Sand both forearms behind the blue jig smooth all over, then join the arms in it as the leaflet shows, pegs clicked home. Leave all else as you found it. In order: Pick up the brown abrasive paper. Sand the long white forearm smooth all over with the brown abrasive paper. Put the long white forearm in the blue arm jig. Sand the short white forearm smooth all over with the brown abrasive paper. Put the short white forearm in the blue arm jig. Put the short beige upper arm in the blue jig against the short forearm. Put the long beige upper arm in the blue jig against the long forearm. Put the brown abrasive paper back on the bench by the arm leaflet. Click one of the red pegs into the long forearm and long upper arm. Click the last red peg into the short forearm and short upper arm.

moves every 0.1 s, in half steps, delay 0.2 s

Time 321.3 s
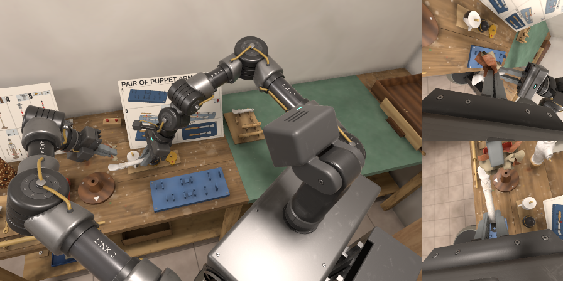C553 R455705380448583480467502594014e538634430 L436695379565573522569432525002e424631305

L536510487
L529516496
L523516502
L515514502
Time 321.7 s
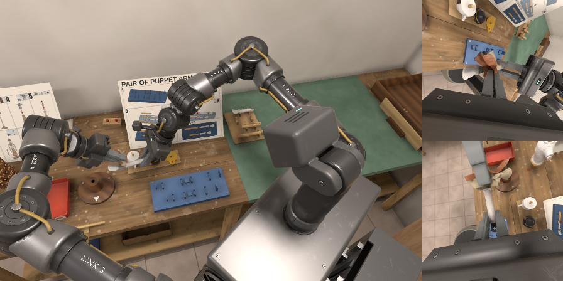C553 R455705380448583480467502594014e538634430 L443696376566572522568431525002e420634299

L511510504
hold
hold
hold
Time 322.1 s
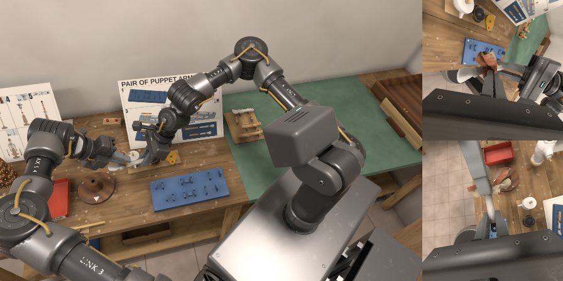C553 R455706380448583481467502594014e538634430 L446698377566572522568431525002e420636299

hold
L503502492
L504502489
L497502508
L491500526
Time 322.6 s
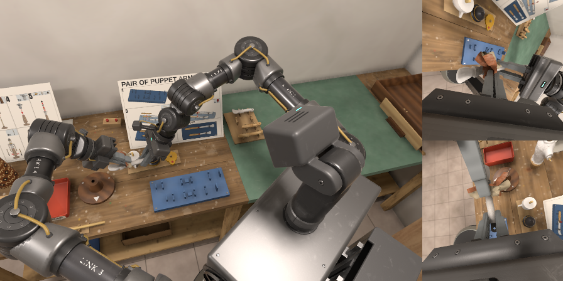C553 R455705380448583480467502594014e538634430 L446699376566572522568431525002e419637298

L500500506
L510502475500500500500
L504502486
L490500516
